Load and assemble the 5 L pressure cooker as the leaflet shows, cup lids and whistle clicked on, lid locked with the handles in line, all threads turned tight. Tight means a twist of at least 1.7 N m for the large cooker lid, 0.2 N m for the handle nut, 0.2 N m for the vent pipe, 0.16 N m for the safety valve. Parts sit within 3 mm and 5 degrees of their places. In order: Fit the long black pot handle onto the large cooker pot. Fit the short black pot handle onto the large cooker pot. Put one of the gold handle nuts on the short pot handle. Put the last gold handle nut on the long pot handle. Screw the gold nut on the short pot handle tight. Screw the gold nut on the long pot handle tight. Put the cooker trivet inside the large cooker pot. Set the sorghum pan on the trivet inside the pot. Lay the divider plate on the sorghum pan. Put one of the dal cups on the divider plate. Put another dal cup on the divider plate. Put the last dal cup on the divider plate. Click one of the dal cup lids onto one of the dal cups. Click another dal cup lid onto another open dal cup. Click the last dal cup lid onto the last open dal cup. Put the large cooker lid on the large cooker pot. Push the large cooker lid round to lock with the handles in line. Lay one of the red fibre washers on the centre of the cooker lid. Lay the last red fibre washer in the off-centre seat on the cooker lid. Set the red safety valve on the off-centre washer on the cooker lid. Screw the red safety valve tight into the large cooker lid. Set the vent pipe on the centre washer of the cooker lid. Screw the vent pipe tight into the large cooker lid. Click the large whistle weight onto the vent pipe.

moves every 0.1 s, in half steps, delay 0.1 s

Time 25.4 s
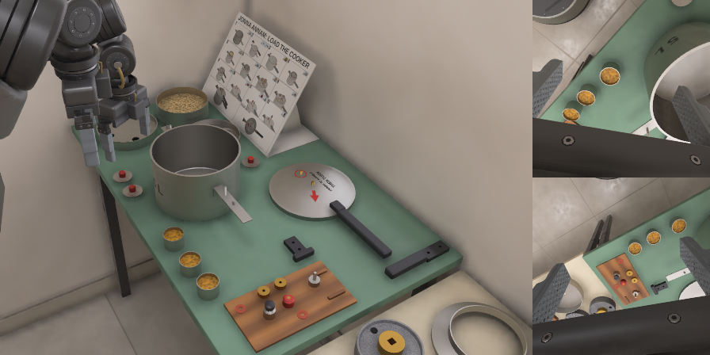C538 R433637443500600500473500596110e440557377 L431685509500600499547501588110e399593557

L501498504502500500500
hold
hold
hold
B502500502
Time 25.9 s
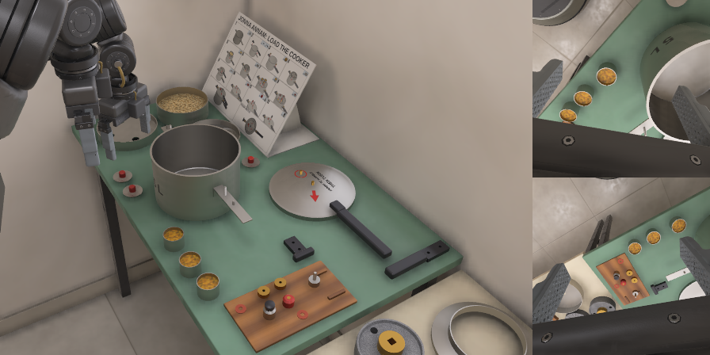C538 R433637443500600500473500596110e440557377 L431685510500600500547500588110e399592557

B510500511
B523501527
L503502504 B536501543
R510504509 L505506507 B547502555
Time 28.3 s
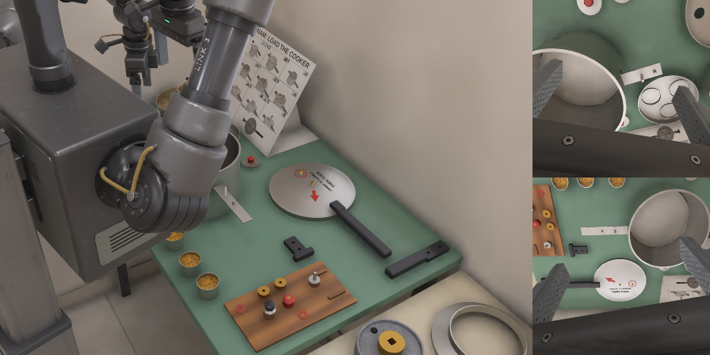C538 R464637503500600500431500573110e500557448 L431685561500600500500500600110e381592588

R506504501500508500460
R516510497500520500460
R531518493500542500460
R547528492500560500460
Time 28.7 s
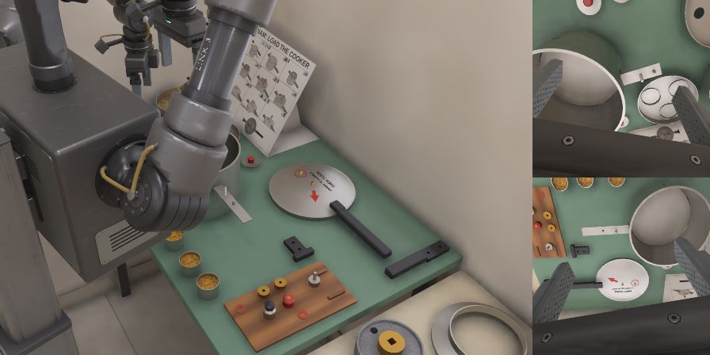C538 R465638504500600500436500576093e502557449 L431685562500600500500500600110e381592588

R563538492500578500469
R570542493500588500500
R573544490500594500500
R573544488500596500500
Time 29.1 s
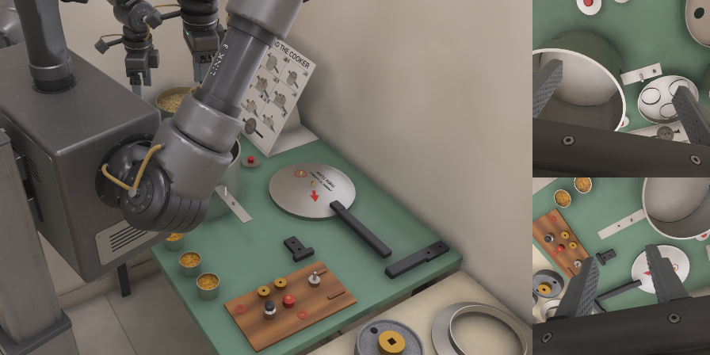C538 R476644502500600500478500598047e512562449 L431685562500600500500500600110e381592588

R573546488500596500500e555532489
R573546490500598500500
R573546490500596498500
R573546490500596498500
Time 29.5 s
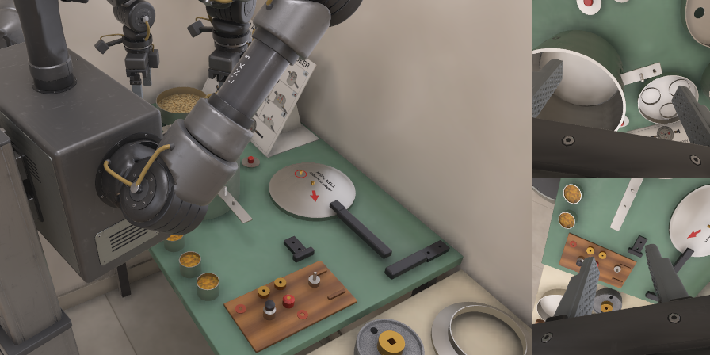C538 R492654500499600500549500587047e526571446 L431685562500600500500500600110e381592588

R571546490500594498500
R571546490500594500500
R571544490500596500500e543538481
R573546488500596500500e541538479
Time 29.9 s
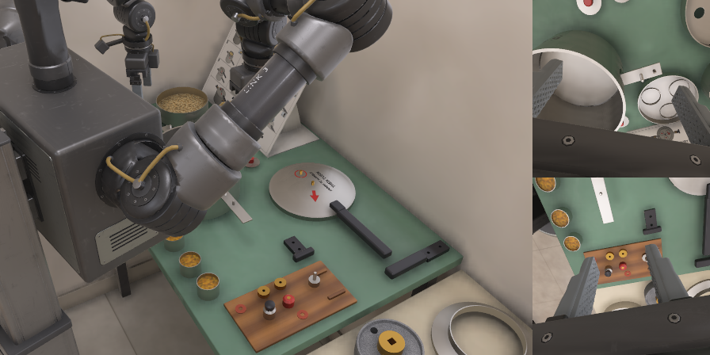C538 R504662498500600500588500547047e533577444 L431685562500600500500500600110e381592588

R571546490500594498500
R571546490500596498500
R571546490500596498500
R571546490502596500500
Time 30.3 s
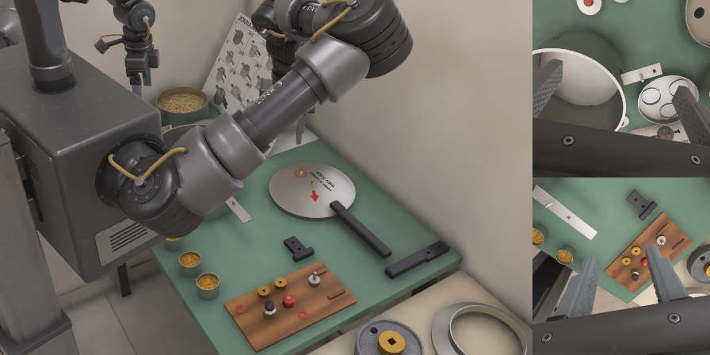C538 R518672496500600499599500484047e541585441 L431685562500600500500500600110e381592588

R573548488500596500500e529534479
R573548490500596498500e517520483
R571546490500594498500e516522487
R569546491500596498500e524536484
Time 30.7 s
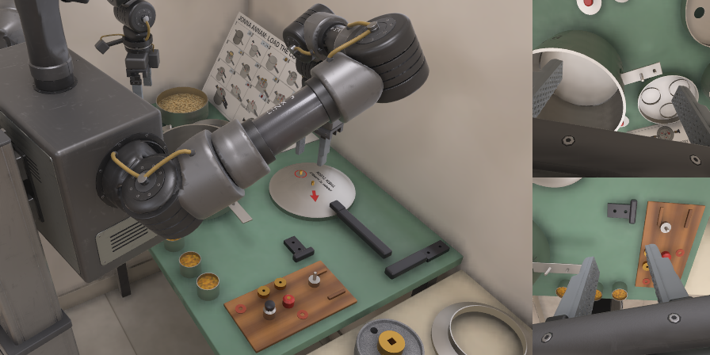C538 R534682493500600500563500422047e548594436 L431685561500600500500500600110e381592588

R569546491500594500500e528544483
R571550490500596500500e526548488
R573550490500596498500e524546488
R571550490500596498500e521548492
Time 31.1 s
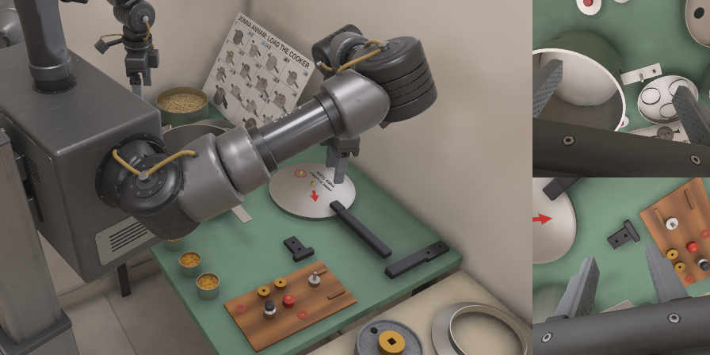C538 R546690492499600500511500401047e552600434 L431685562500600500500500600110e381592588

R569548491500596498500e519548493
R569550491502596498500e519550491
R569550491502596498500e517548491
R569552491500596500500e514548498
